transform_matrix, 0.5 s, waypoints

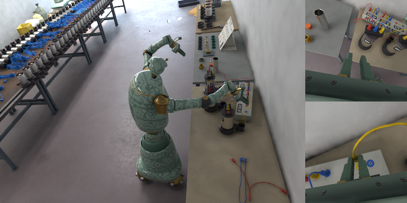R 778 -220 130, 58 -39 -71, -56 -83 0, 12. L 455 346 388, 60 -22 -77, -34 -94 1, 20. Base. Camera -80 -1573 1428, 7 79 -61, 96 -21 -17
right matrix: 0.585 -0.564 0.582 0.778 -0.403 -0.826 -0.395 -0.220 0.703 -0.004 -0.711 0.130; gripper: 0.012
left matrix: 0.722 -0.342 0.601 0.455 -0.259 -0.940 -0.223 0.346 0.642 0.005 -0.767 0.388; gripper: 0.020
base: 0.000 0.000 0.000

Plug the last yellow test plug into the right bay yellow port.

right matrix: 0.587 -0.559 0.585 0.782 -0.396 -0.829 -0.395 -0.223 0.706 0.000 -0.708 0.111; gripper: 0.000
left matrix: 0.722 -0.342 0.601 0.455 -0.259 -0.940 -0.224 0.346 0.642 0.006 -0.767 0.388
base: 0.000 -0.001 0.000
